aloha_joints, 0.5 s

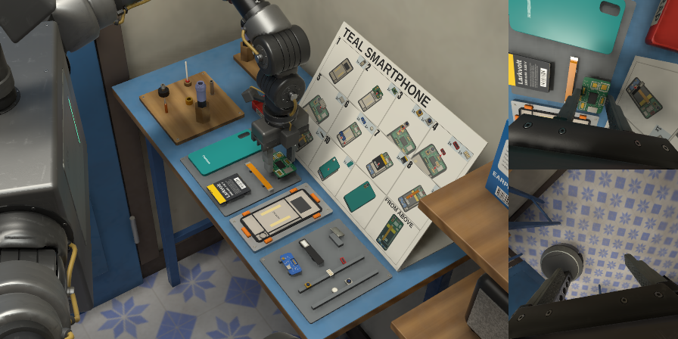R joints -15 121 8 119 -67 22 130, 372 -515 1058, 0 0 -100, 0 -100 0, 110. L joints 97 31 -121 104 -62 -1 93, 503 252 859, 1 0 -100, 93 37 1, 45. Torso joints 742. Base. Camera 260 -795 1939, 12 69 -72, 98 -19 -1
[1.701, 0.549, -2.118, 1.819, -1.081, -0.013, 1.620, 0.41, -0.255, 2.116, 0.131, 2.079, -1.164, 0.378, 2.265, 1.00, 0.742, 0.000, 0.000, 0.000]

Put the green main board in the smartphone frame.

[1.672, 0.340, -2.068, 1.685, -1.104, 0.036, 1.713, 0.37, -0.256, 2.114, 0.131, 2.081, -1.163, 0.375, 2.267, 1.00, 0.743, 0.000, 0.000, -0.001]
